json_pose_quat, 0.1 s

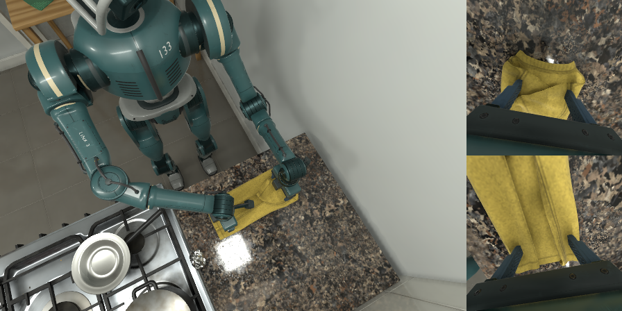R 515 35 161, 1 0 -100, 100 1 1, 90. L 510 271 159, 2 -1 -100, 100 1 2, 85. Base. Camera 633 -5 1124, -30 17 -94, 44 90 2
{"right": {"position": [0.515, 0.035, 0.161], "rotation": [0.002, 0.704, 0.710, 0.004], "gripper": 0.090}, "left": {"position": [0.510, 0.271, 0.159], "rotation": [0.009, 0.704, 0.710, 0.003], "gripper": 0.085}, "base": [0.000, 0.000, 0.000]}

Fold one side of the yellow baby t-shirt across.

{"right": {"position": [0.515, 0.035, 0.159]}, "left": {"position": [0.509, 0.270, 0.158], "rotation": [0.008, 0.704, 0.710, 0.003]}}
